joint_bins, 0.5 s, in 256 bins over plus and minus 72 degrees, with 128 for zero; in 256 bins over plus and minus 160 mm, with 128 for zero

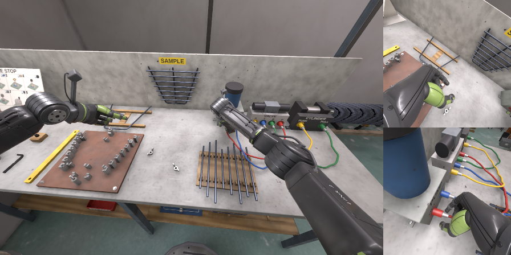R joints 70 4 -68 47 30 -88 139, 681 -112 35, 42 24 -88, 2 -97 -25, 16, tips 15 25 124, 15 68 125, 7 44 70, -10 41 62, -21 40 56. L joints 51 81 -46 115 70 -54 106, 513 331 200, 39 -69 -61, -66 -67 34, 14, tips 15 -26 125, 15 -67 125, 7 -43 74, -10 -40 66, -21 -39 60. Torso joints 429. Base. Camera 105 10 553, 72 7 -69, 10 -99 0

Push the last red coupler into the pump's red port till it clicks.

128 134 130 143 129 119 130 51 128 128 128 128 128 128 128 128 131 128 128 131 128 128 130 128 128 128 128 128 128 128 38 128 128 128 128 128 128 128 128 128 128 128 128 128 128 128 128 128 128 128
